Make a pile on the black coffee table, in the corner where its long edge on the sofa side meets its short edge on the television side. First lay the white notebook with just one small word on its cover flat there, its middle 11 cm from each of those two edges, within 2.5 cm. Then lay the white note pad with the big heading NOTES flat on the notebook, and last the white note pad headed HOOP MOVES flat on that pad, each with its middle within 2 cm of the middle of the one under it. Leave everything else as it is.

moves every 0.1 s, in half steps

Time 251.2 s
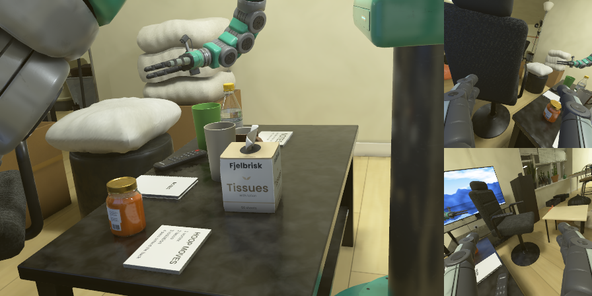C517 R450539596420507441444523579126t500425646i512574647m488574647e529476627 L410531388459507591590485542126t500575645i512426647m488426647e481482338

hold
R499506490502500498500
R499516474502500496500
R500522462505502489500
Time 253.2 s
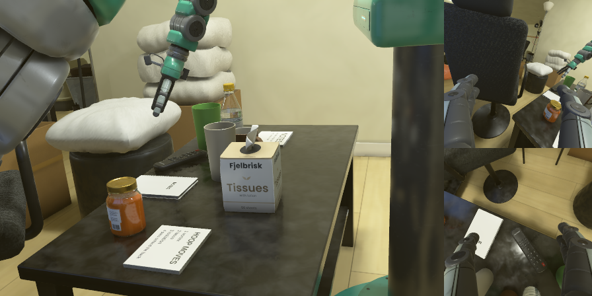C517 R450563558458590487489509599126t500425646i512574647m488574647e510445580 L410532388459507591590485542126t500575645i512426647m488426647e481482338

R493526456523516471500
R494534444520518476500
R496546426514522482500e442522367
R494548422509522493500e466536383
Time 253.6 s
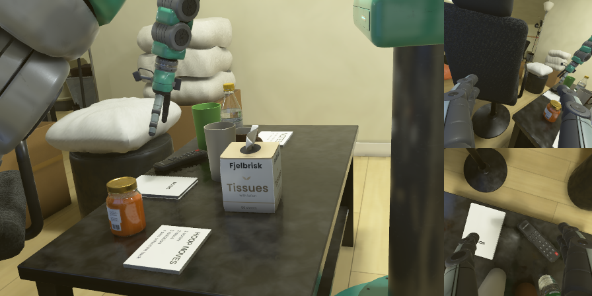C517 R450571545472596502503499600126t500425646i512574647m488574647e497446556 L410532388459507591590485542126t500575645i512426647m488426647e481482338

R496540438506518503500e501542413
R499534452505514510500e526544437
R503532455503514512500e526540443 L500500500
R501532456503514512500e514536442
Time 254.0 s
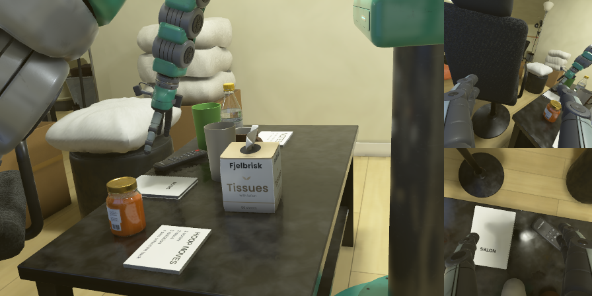C517 R451579535467594508515496599126t500425646i512574647m488574647e498455540 L410532388459507591590485542126t500575645i512426647m488426647e481482338

R499532454503512514500e506534441
R499532452503512514500e502536438 L500500500
R501534454503512514500e505538431
R503538451503512514500e508544423
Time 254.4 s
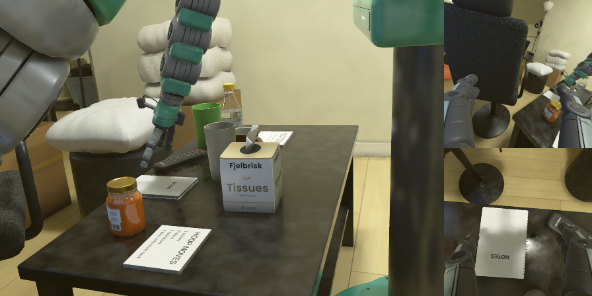C517 R450585527461591513522496597126t500425646i512574647m488574647e499463527 L410532388459507591590485542126t500575645i512426647m488426647e481482338

R503544447503510514500e509550409 L500500500
R501546454503508512500e503550415
R499538470e496540438
R498524482e492522467
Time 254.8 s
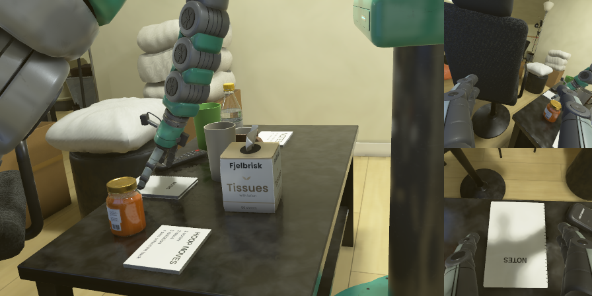C517 R450594517455587517528496596126t500425646i512574647m488574647e499472510 L410532388459507591590485542126t500575645i512426647m488426647e481482338

R501512494
hold
hold
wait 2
R500502502
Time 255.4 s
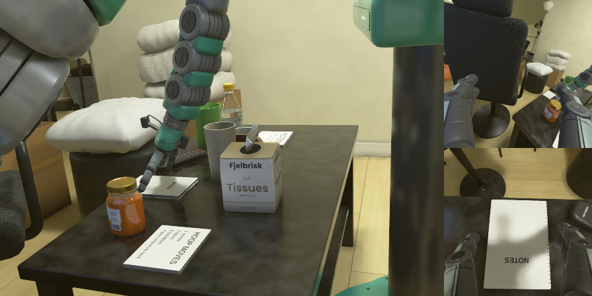C517 R450595517455587517528496596126t500425646i512574647m488574647e499473508 L410532388459507591590485542126t500575645i512426647m488426647e481482338

R502506502e498504502
R502510502e494508503
R502512500e494508501
R500512498e494510499
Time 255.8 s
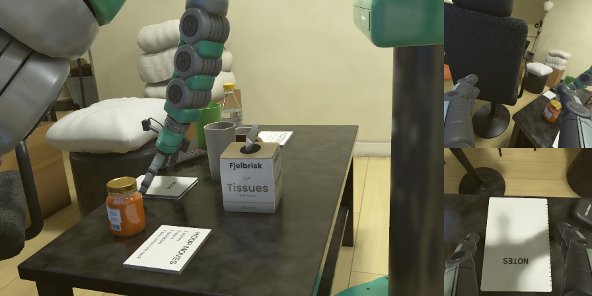C517 R451598517455587517528496596126t500425646i512574647m488574647e498475508 L410532388459507591590485542126t500575645i512426647m488426647e481482338

R500510500e494510499
R500510500e494510499
R500512500e492510499
R500514500e494512499
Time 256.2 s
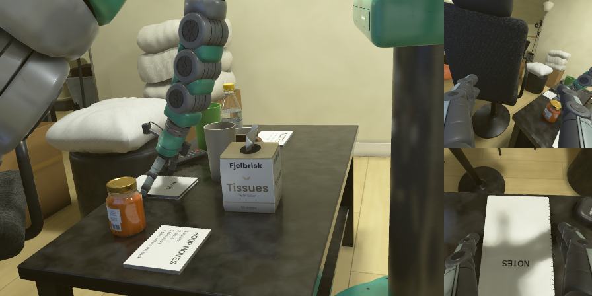C517 R451599517454587517528496596126t500425646i512574647m488574647e496477507 L410532388459507591590485542126t500575645i512426647m488426647e481482338

R502512500
R502512500
R502512500
R500500500
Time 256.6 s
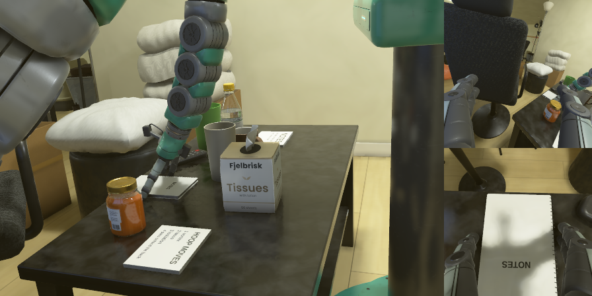C517 R451601517454587516528497596126t500425645i512574647m488574646e496478507 L410532388459507591590485542126t500575645i512426647m488426647e481482338

hold
hold
hold
R502500502500500500500
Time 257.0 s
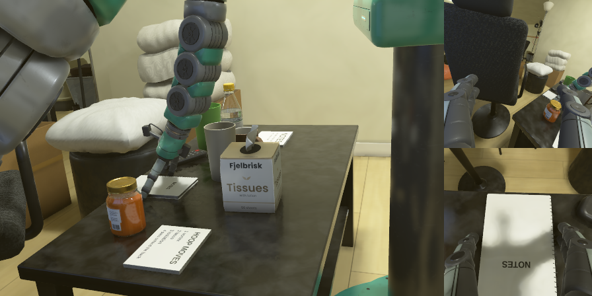C517 R451601517454587517528496596126t500424645i512574647m488574646e496478507 L410532388459507591590485542126t500575645i512426647m488426647e481482338

hold
R500500500t500504500i500496500m500496500
Rt500510500i500491500m500490500
Rt500505502i500498501m500498501
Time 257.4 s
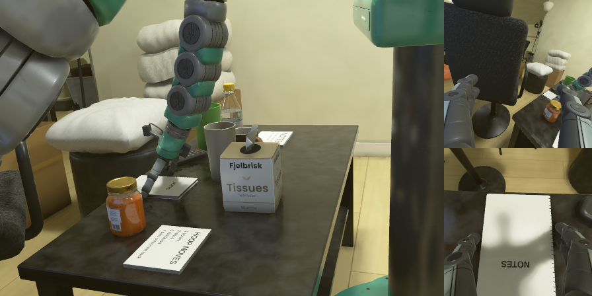C517 R451601517454587517528496596122t500429645i512567647m488569647e496478507 L410532388459507591590485542126t500575645i512426647m488426647e481482338

Rt500506503i500497502m500497502
Rt500509504i500496502m500494503
R500504500t500510503i500493502
Rt500510502i500494501m500492502
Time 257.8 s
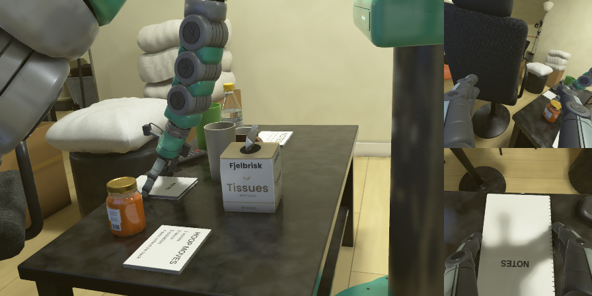C517 R451600517454587516528497596119t500431647i512564649m488569648e496478507 L410532388459507591590485542126t500575645i512426647m488426647e481482338

hold
Rm500491502
Rt500510502
Ri500498500m500490502
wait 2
Rt500511502m500489502
hold
R500498500500500500500
R500496500
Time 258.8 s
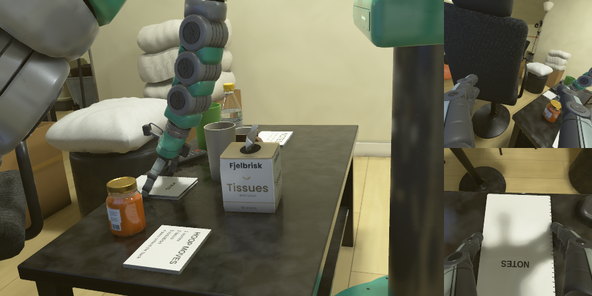C517 R451600517454587516528497596116t500433647i512562649m488569647e496477508 L410532388459507591590485542126t500575645i512426647m488426647e481482338

R500488500t500511502i500497500m500487503
R502472500
R500452500502498500500
R500432498502496498500
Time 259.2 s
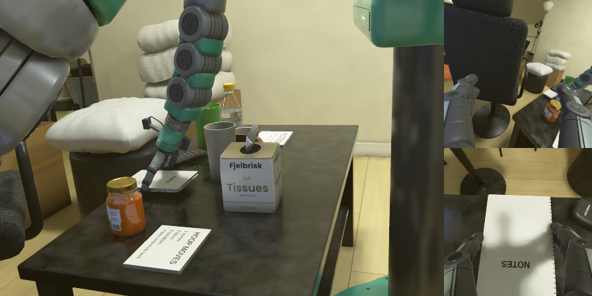C517 R451595517454587516527496596115t500434647i512561649m488569647e495472511 L410532388459507591590485542126t500575645i512426647m488426647e481482338

R498416500500490496500
R498402498499482494500
R501396492501474490500
R502392480501470490500
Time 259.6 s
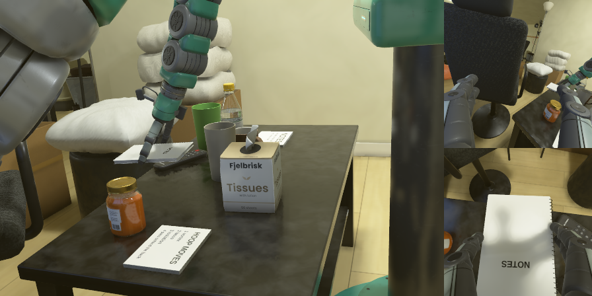C517 R451575516456589512515495599115t500434647i512561649m488569647e494452521 L410532388459507591590485542126t500575645i512426647m488426647e481482338

R506400465501466490500
R510416445501464490500
R516436426501464490500
R520464407499464492500m500485503
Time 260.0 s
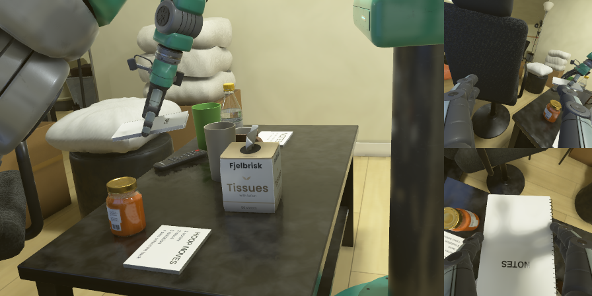C517 R454557505460592502490493599115t500434647i512561649m488569647e495433514 L410532388459507591590485542126t500575645i512426647m488426647e481482338

R522486399497464492500
R523504393497464494500
R525514395498464496500
R534520398498464496500
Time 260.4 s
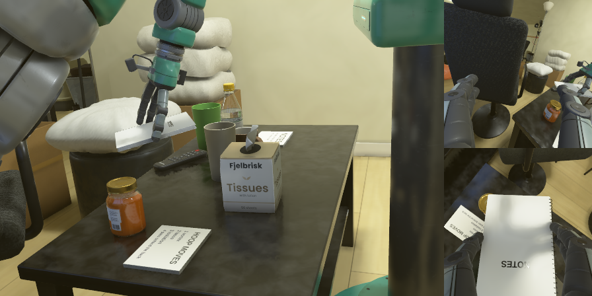C517 R458557483464593492465495593115t500433647i512561649m488569647e497431500 L410532388459507591590485542126t500575645i512426647m488426647e481482338

R540522399496464496500
R546522403496464496500
R553522408496464498500
R557520410496464500500
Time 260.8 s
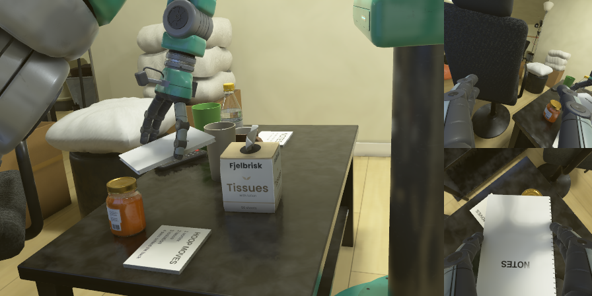C517 R468562462470594481442497581115t500433647i512561649m488569647e500436491 L410532388459507591590485542126t500575645i512426647m488426647e481482338

R563520415494464503500
R568520420494464503500
R572520424492464503500
R577522426492464503500
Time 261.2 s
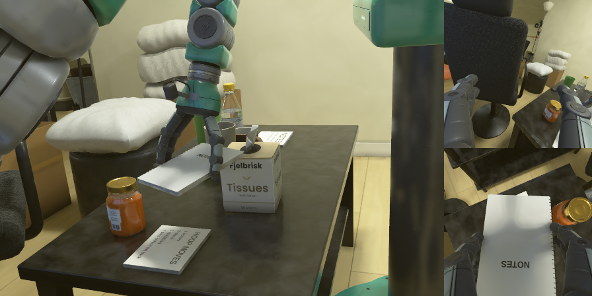C517 R482566445474592471422498563115t500433647i512561649m488569647e504443486 L410532388459507591590485542126t500575645i512426647m488426647e481482338

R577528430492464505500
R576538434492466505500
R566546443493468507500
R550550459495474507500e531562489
